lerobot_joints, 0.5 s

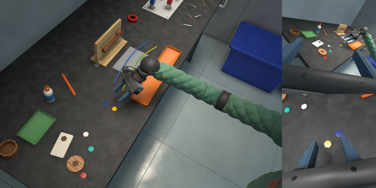R joints 41 29 -29 105 -114 81 -20, 832 -106 91, 32 62 -71, 89 -45 1, 49. L joints -7 39 41 128 -76 64 -22, 568 502 261, 73 -68 -7, -66 -73 19, 110. Torso joints 608. Camera 454 425 1054, 25 -51 -82, -81 -58 11
{"right_j1.pos": 40.5, "right_j2.pos": 29.3, "right_j3.pos": -29.2, "right_j4.pos": 104.9, "right_j5.pos": -114.4, "right_j6.pos": 80.8, "right_j7.pos": -20.2, "right_grip.pos": 45, "left_j1.pos": -6.6, "left_j2.pos": 38.9, "left_j3.pos": 41.0, "left_j4.pos": 127.7, "left_j5.pos": -76.0, "left_j6.pos": 64.0, "left_j7.pos": -21.8, "left_grip.pos": 100, "t1.pos": 608.2}

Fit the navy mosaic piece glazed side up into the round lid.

{"right_j1.pos": 44.7, "right_j2.pos": 25.5, "right_j3.pos": -35.0, "right_j4.pos": 95.7, "right_j5.pos": -118.6, "right_j6.pos": 82.4, "right_j7.pos": -20.3, "right_grip.pos": 45, "left_j1.pos": -6.6, "left_j2.pos": 38.9, "left_j3.pos": 41.0, "left_j4.pos": 127.8, "left_j5.pos": -76.0, "left_j6.pos": 64.0, "left_j7.pos": -21.8, "left_grip.pos": 100, "t1.pos": 608.3}
